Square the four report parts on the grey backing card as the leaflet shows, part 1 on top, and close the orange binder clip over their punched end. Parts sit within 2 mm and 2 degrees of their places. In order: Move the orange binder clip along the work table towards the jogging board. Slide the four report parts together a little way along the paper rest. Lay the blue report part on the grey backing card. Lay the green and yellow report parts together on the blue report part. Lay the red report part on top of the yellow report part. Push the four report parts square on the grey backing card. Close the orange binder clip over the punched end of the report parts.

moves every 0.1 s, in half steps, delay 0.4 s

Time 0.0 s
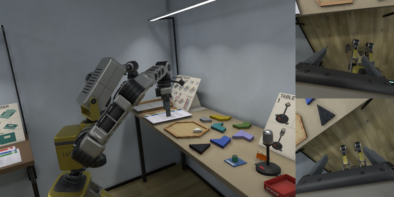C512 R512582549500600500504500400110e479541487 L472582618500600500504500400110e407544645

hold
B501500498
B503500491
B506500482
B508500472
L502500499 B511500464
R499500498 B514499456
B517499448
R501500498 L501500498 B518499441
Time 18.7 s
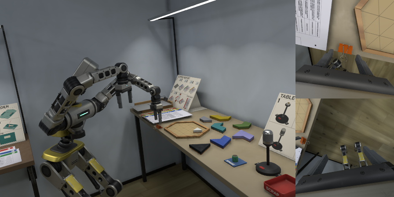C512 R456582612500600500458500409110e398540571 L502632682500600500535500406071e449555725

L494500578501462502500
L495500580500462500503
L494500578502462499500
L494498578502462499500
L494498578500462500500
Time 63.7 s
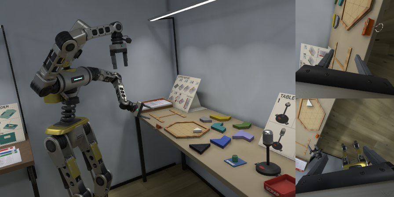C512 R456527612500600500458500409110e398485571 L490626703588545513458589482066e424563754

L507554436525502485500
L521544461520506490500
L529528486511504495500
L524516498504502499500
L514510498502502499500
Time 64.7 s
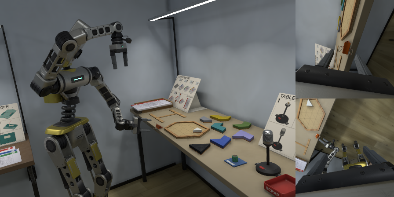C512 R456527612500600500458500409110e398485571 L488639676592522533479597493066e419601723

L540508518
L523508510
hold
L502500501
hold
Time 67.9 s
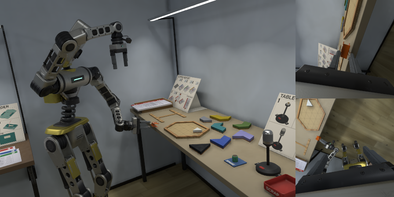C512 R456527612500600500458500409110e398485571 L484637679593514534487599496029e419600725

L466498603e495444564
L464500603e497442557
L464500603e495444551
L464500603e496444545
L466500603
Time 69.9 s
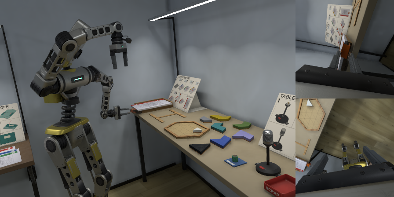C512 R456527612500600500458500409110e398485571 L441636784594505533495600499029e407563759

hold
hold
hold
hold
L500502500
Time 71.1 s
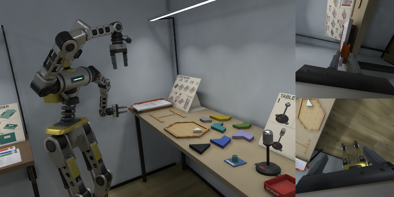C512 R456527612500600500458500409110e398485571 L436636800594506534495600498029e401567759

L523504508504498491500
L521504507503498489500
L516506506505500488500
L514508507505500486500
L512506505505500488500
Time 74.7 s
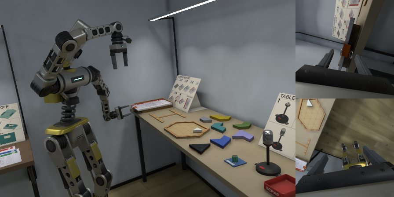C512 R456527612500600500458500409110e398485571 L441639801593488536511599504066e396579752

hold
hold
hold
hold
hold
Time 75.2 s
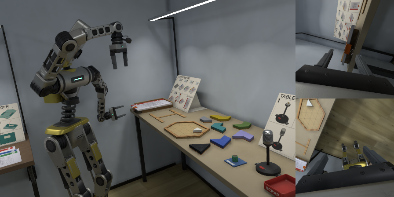C512 R456527612500600500458500409110e398485571 L431636794593488536511599504070e394575755

hold
hold
hold
hold
hold
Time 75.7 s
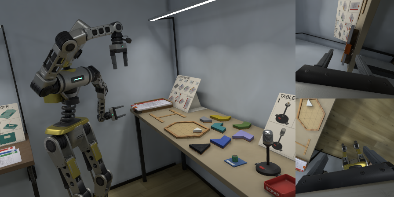C512 R456527612500600500458500409110e398485571 L431636794593488536511599504070e394575755

hold
hold
hold
hold
hold
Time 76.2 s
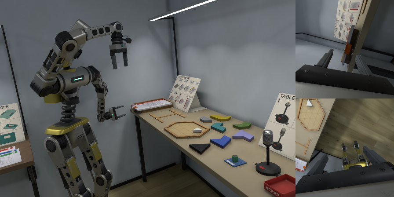C512 R456527612500600500458500409110e398485571 L431636794593488536511599504070e394575755

done
